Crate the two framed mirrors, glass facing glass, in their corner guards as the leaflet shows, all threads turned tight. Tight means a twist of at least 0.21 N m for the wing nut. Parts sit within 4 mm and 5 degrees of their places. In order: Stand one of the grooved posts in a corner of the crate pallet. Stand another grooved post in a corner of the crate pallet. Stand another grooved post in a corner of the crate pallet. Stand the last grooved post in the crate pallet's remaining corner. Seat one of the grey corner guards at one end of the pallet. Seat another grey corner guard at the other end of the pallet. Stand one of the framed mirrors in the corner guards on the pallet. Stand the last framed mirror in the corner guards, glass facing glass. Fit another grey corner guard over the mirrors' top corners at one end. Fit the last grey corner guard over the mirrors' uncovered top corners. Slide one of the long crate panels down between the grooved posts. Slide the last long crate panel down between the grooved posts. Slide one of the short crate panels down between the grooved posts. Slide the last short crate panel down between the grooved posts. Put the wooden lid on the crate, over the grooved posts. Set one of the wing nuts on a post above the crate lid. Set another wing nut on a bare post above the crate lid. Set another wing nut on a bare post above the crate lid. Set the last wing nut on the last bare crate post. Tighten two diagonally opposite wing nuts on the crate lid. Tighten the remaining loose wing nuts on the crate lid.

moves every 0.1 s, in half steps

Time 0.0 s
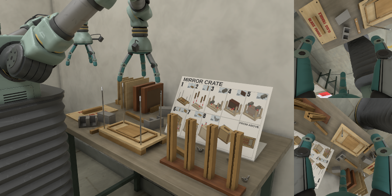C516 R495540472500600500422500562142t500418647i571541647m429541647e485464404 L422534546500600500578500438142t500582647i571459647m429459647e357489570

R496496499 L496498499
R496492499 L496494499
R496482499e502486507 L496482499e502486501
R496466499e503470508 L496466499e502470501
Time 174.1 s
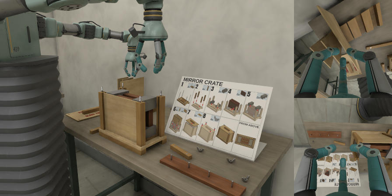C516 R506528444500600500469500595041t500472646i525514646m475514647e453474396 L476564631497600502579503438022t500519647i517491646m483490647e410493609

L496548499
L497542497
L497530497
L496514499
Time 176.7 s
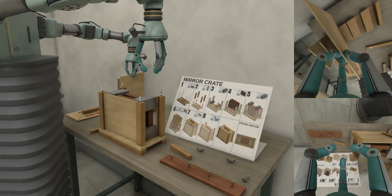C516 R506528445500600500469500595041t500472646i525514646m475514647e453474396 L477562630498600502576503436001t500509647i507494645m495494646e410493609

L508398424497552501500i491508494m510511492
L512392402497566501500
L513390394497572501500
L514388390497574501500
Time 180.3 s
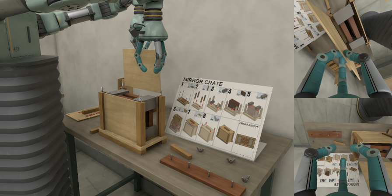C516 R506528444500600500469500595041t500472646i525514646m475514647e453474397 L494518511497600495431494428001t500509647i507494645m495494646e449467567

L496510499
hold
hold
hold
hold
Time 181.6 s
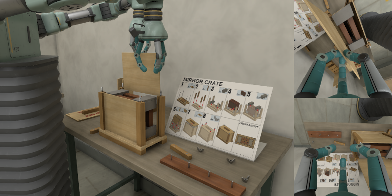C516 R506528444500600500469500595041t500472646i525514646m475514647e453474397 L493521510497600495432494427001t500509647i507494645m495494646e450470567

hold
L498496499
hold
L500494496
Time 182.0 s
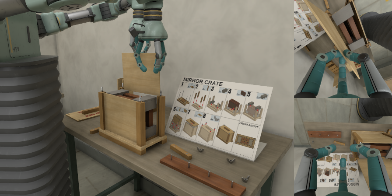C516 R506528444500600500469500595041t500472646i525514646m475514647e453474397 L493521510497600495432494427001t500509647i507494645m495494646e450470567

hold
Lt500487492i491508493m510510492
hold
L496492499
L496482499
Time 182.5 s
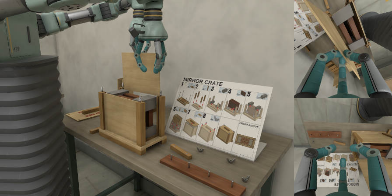C516 R506528444500600500469500595041t500472646i525514646m475514647e453474397 L493520510497600495432494427001t500509647i507494645m495494646e450469567

L496476499
hold
hold
hold
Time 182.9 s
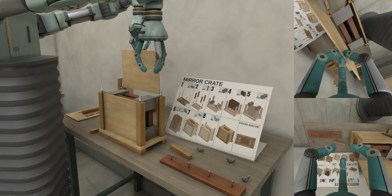C516 R506528444500600500469500595041t500472646i525514646m475514647e453474397 L493518510497600495432494427001t500509647i507494645m495494646e449468567

hold
L497500501
L499504504
L499510504
L497510501
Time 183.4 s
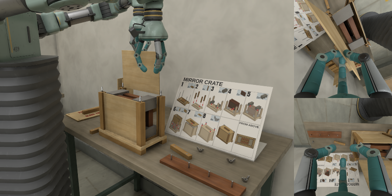C516 R506528444500600500469500595041t500472646i525514646m475514647e453474397 L493519510497600495432494427001t500509647i507494645m495494646e449468567

L496512499
L496510499
L496508499
hold
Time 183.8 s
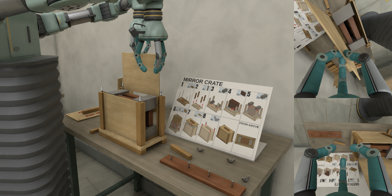C516 R506528444500600500469500595041t500472646i525514646m475514647e453474397 L493522510497600495432494427001t500509647i507494645m495494646e449470567

hold
hold
L499516502499498502500
L503538503499498504500
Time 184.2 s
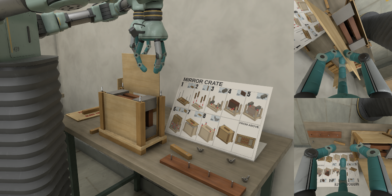C516 R506528444500600500469500595041t500472646i525514646m475514647e453474397 L493523510496600495432494427001t500509647i507494645m495494646e450470568

L503570503
L500592500
L498608499
L496612499t500486493i491507495m509511493
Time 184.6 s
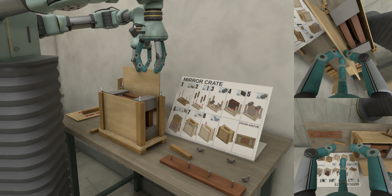C516 R506528444500600500469500595041t500472646i525514646m475514647e453474397 L494540511495600494433492427001t500509647i507494645m495494646e451480568

L496612500498500499500
L496608500
L496592499
L496572499
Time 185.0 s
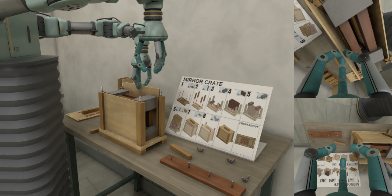C516 R506528444500600500469500595041t500472646i525514646m475514647e453474397 L493559511495600494433492427001t500509647i507494646m495494646e451492569

L497548497
L496532499
L496516499
hold
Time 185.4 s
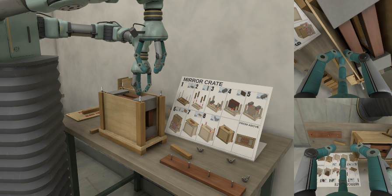C516 R506528444500600500469500595041t500472646i525514646m475514647e453474397 L493565511495600493432492427001t500509647i507494646m495494646e451496569

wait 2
Lt500489494i493506495m508508494
Lt500496498i498502498m502503498
Lt500501500i501500500m499500500
Lt500502500i502499500m498499500
Lt500503500i503499500m497499500
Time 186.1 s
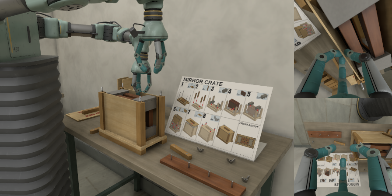C516 R506528444500600500469500595041t500472646i525514646m475514647e453474397 L493565511495600493432492427006t500512648i509493646m493493646e451496569

Lt500504499i504498500m496498500
L498498499t500506499i507497500m492497500
L498498499i505498501m494498501
Lt500502500i503500501m495499501
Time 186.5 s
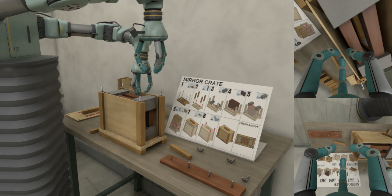C516 R506528444500600500469500595041t500472646i525514646m475514647e453474397 L493565511495600493433492427018t500517647i514491646m487491646e451496569

Lm498500500
L496494499m499501500
L496474499
L496452505500498500500
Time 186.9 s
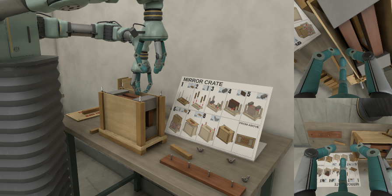C516 R506528444500600500469500595041t500472646i525514646m475514647e453474397 L493563511495600493433492427018t500517647i515492647m486491647e451496569

L491434535502486501500e490470522
L484430571504472501500e470468551
L475432606504458501500e455472573
L471436628504452501500
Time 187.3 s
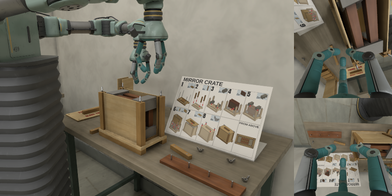C516 R506528444500600500469500595041t500472646i525514646m475514647e453474396 L491552524496600494447493416018t500517647i515492647m486492647e447490577

L468448640506448502500
L468460646506446502500
L467476648506446502500
L467486648506446502500
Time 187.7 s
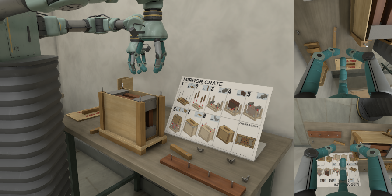C516 R506528445500600500469500595041t500472646i525514646m475514647e453474397 L486545550496600496477495403018t500517647i515492647m486492647e433486593

L467492648506446502500
L467496648506446500500
L465498649506446500500
L465498649506446500500
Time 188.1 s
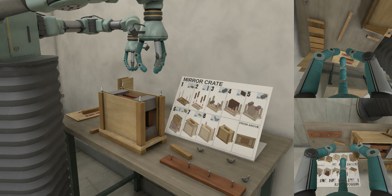C516 R506528445500600500469500595041t500472646i525514646m475514647e453474397 L480545577497600497510498401018t500517647i515492647m486492647e418486605

L467496650506446500500
L467498648506446500500
L468506646504446500500
L468516646504446500500
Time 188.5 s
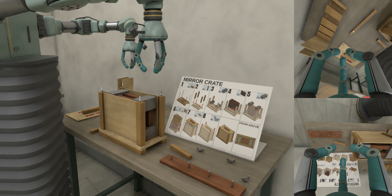C516 R506528445500600500469500595041t500472646i525514646m475514647e453474396 L475546604497600499542500409018t500517647i515492647m486492647e407487611

L467532644504446500500
L469544638506446500500
L470552625505450498500
L474552608505456498500
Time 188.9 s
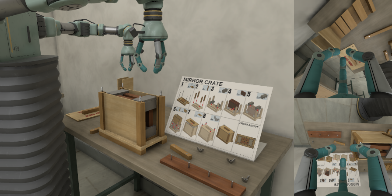C516 R506528445500600500469500595041t500472646i525514646m475514647e453474396 L470554628498600500569502428018t500517647i515492647m486492647e402490613

L480542580505466498500
L486528554504476500500
L492512527
hold
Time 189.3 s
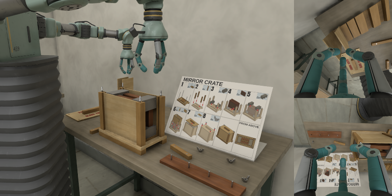C516 R506528445500600500469500595041t500472646i525514646m475514647e453474396 L468560638498600502578503438018t500517647i515492647m486492647e403493612

hold
hold
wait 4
L497510497t500503500i503498500m497498500
L495526496502498501500
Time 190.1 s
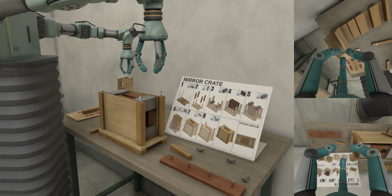C516 R506528445500600500469500595041t500472646i525514646m475514647e453474396 L468560638498600502578503438019t500517647i515492647m485491647e403493612

L494542498
L496548499
L497542497500500500500
L497530497
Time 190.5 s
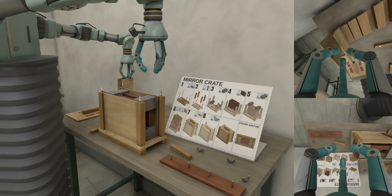C516 R506528445500600500469500595041t500472646i525514646m475514647e453474396 L468569638497600502579504438024t500520647i518490647m483490647e404496612

L497514497
hold
hold
hold
Lt500494500i496502500m504503500
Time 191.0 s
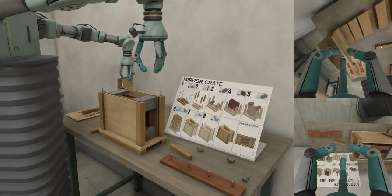C516 R506528445500600500469500595041t500472646i525514646m475514647e453474396 L468571638497600502579504438024t500520647i518490647m483490647e404497612

hold
Lt500494500i496502500m504503500
Lt500494500i495503500m505503500
Lt500494500m505502500
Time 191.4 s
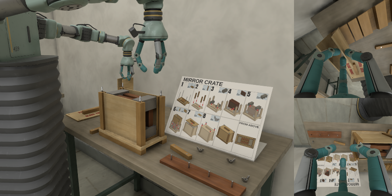C516 R506528445500600500469500595041t500472646i525514646m475514647e453474396 L468571638497600502579504438013t500513647i513492647m487493647e404497612

Lt500494500i495503500m505502500
Lt500499499i495503499m505503499
Li500501499m505504499
Lm505504499
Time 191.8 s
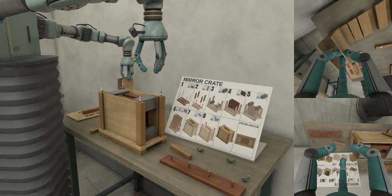C516 R506528445500600500469500595041t500472646i525514646m475514647e453474396 L468571638497600502579504438006t500512647i510494647m491494647e404497612

Lm505504499
Lt500495498i496503498m504503497
Lt500491496i490506495m508506494
Lt500487493i485508492m512508490
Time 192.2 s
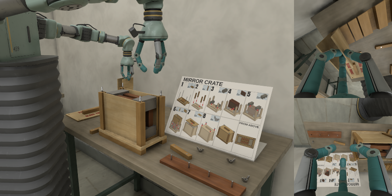C516 R506528445500600500469500595041t500472646i525514646m475514647e453474396 L468571638497600502579504438003t500511647i509495645m495495646e404497612

Li488508493m511509491
L497486497t500488494
L497466497m510508493
L496442494i489507493
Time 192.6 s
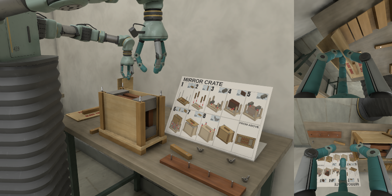C516 R506528445500600500469500595041t500472646i525514646m475514647e453474396 L468569638497600502579504438001t500510646i507495645m495495645e404496612

L496422488
L494408466
L493398435500502500500
L491394411
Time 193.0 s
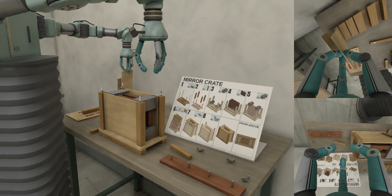C516 R506528445500600500469500595041t500472646i525514646m475514647e453474396 L467555633498600503579503438001t500510647i507495645m495495646e400491614

L491390398498504499500
L490390396
L491388394
L490394391497502501500
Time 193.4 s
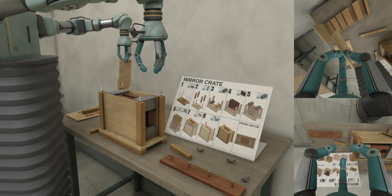C516 R506528444500600500469500595041t500472646i525514646m475514647e453474396 L466536616498600502577503437001t500510647i507495645m495495646e396487614

L489402382497504501500
L489418372
L488438363500504500500
L489458355
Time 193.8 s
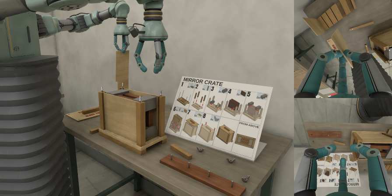C516 R506528445500600500469500595041t500472646i525514646m475514647e453474397 L465521594499600502576502435001t500510647i507495645m495495646e400482613

L488478352498504499500e552480477
L487486349e563482470
L487488349e571486465
L487480349497502501500
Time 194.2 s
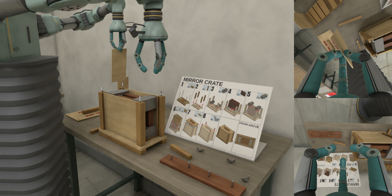C516 R506528445500600500469500595041t500472646i525514646m475514647e453475397 L463518568499600502575502434001t500510647i507495645m495495646e410479609

L487474349497504501500
L486466351
L487460354498502499500
L487456360498502499500
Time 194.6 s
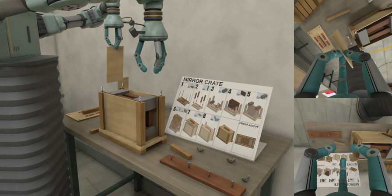C516 R506528445500600500469500595041t500472646i525514646m475514647e454474397 L461513542499600501574502433001t500510647i507495645m495495646e426475598

L488456369
L489470393498502499500
L492494426498502499500
L493510461m509507494
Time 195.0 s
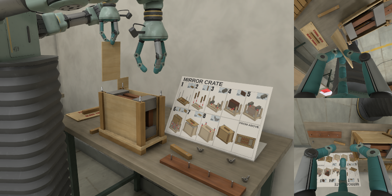C516 R506528444500600500469500595041t500472646i525514646m475514647e454474397 L460508523500600501573501432001t500510647i507495645m495495646e438472585

L495510485
L497502497498500499500
hold
hold
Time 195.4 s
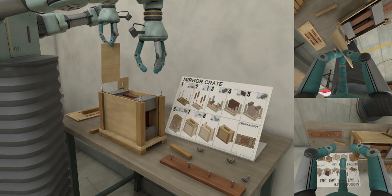C516 R506528445500600500469500595041t500472646i525514646m475514647e453474397 L459510521500600500573500432001t500510647i507495645m495495646e440473584

L497498497
L497508497499500497500
L496524499495500492500
L496536500493500489500
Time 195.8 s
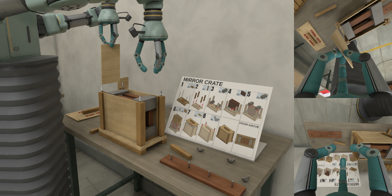C516 R506528444500600500469500595041t500472646i525514646m475514647e453474397 L459511521501600499573499432001t500510646i507495645m495495646e439475585

L496540500
L498530499
L497516497
hold
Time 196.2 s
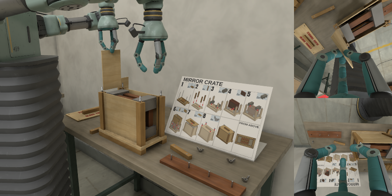C516 R506528445500600500469500595041t500472646i525514646m475514647e453474397 L459517521505600497573494432001t500510647i507495645m495495646e439480587

L497498497
hold
hold
hold
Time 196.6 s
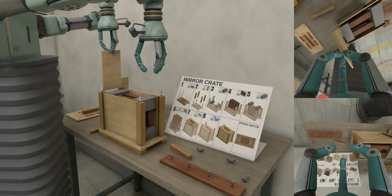C516 R506528444500600500469500595041t500472646i525514646m475514647e453474397 L459518521505600497573494432001t500510647i507495645m495495646e439480587

hold
L497498501
hold
hold
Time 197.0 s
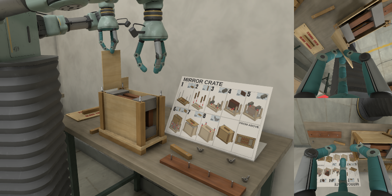C516 R506528444500600500469500595041t500472646i525514646m475514647e453474397 L459518521505600497573494432001t500510647i507495645m495495646e438480587

hold
L496498499t500488493
L497502497
L497506497
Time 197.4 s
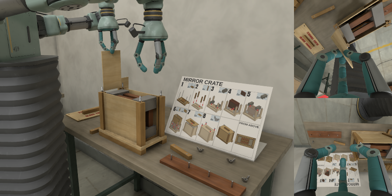C516 R506528444500600500469500595041t500472646i525514646m475514647e453474397 L459518521505600497573494432001t500510646i507495645m495495646e438480587

L497510497500502500500
L496510499
L496510499
L496508499
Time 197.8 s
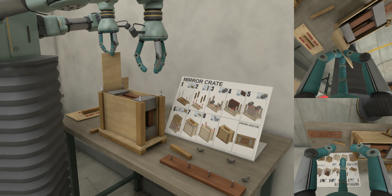C516 R506528444500600500469500595041t500472646i525514646m475514647e453474397 L459520521505600497572494431001t500510646i507495645m495495646e438482587

hold
Lm508507495
hold
hold
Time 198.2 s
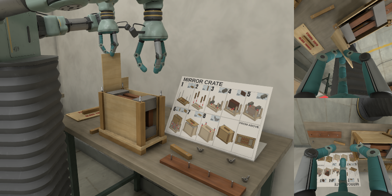C516 R506528444500600500469500595041t500472646i525514646m475514647e453474397 L459521521505600497572494431001t500510646i506495645m495495646e438482587

L497516497t500489495m512509492
L499538497502498501500e504532500
L499568497e504552501
Re502502507 L498586499e501564503
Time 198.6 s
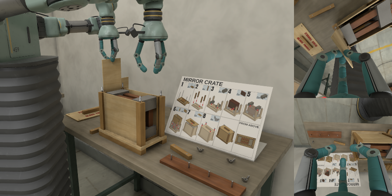C516 R506528444500600500469500595041t500472646i525514646m475514647e453475397 L459529521504600497573495432001t500510647i507495645m495495646e439487587

L496598499
L496604499
L496606499499500497500
L496602499
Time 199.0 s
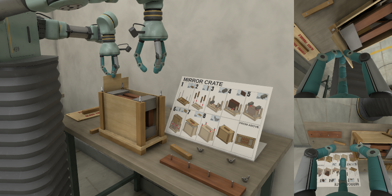C516 R506528445500600500469500595041t500472646i525514646m475514647e453474397 L459548521504600497573495432001t500510647i507495645m495495646e437499589

L496584499
L496566499
L496544499
L498530499
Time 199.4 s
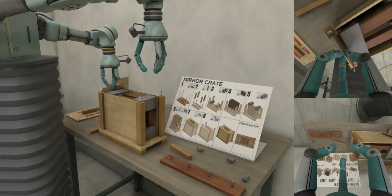C516 R506528444500600500469500595041t500472646i525514646m475514647e453474397 L459560521505600497573495432001t500510647i507495645m495495646e436507589

L499514497
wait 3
Lt500491495i492506495m508506494
Lt500497498i497502498m503502498
Lt500501500i501500500m499500500
